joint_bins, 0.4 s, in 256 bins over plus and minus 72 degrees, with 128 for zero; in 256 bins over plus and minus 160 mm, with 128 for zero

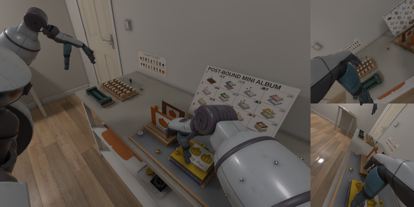R joints 120 60 -79 124 100 -58 -18, 604 -107 871, 1 4 -100, 21 98 4, 80, tips 23 -10 153, 22 127 153, 9 54 92. L joints 10 77 71 125 89 -98 23, 490 527 1083, 0 0 -100, -100 0 0, 119, tips 21 14 152, 30 -130 154, 6 -130 154. Torso joints 267. Base. Camera 279 -374 1353, 53 65 -55, 76 -65 -3

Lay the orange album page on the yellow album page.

128 128 128 128 128 128 130 177 127 130 128 128 125 128 128 128 128 128 128 128 128 128 128 128 255 128 128 128 128 128 128 128 128 128 128 128 128 128
